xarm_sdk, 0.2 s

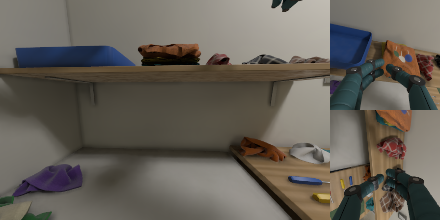R 468 -262 1297, 75 1 -66, 66 -2 75, 3, tips 0 -11 145, 12 10 147, -12 10 147. L 510 92 1369, 84 -11 -54, -3 -99 15, 3, tips 0 10 146, 12 -9 146, -12 -10 146. Base. Head 0 9. Camera 201 0 1098, 99 0 -15, 0 -100 0
right.set_servo_cartesian([468.4, -261.8, 1297.1, 131.1, -1.4, 89.7])
right.set_gripper_position(22)
right.move_thumb(0.0, -10.6, 145.4)
right.move_index(11.5, 9.8, 146.7)
right.move_middle(-11.5, 9.6, 146.6)
left.set_servo_cartesian([510.4, 92.5, 1368.6, 163.9, -56.1, 11.7])
left.set_gripper_position(18)
left.move_thumb(0.0, 10.3, 145.6)
left.move_index(11.5, -9.3, 146.4)
left.move_middle(-11.5, -9.5, 146.2)
base.move(0.0, 0.0, 0.0)
head.move(0.0, 8.6)

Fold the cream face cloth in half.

right.set_servo_cartesian([457.2, -265.7, 1294.9, 131.4, -1.4, 89.7])
right.move_thumb(0.0, -10.7, 145.3)
right.move_index(11.5, 9.7, 147.0)
right.move_middle(-11.5, 9.4, 146.6)
left.set_servo_cartesian([506.9, 89.2, 1368.3, 166.8, -56.8, 7.9])
left.set_gripper_position(19)
left.move_thumb(0.0, 10.6, 145.7)
left.move_index(11.5, -9.7, 146.5)
left.move_middle(-11.5, -9.8, 146.3)
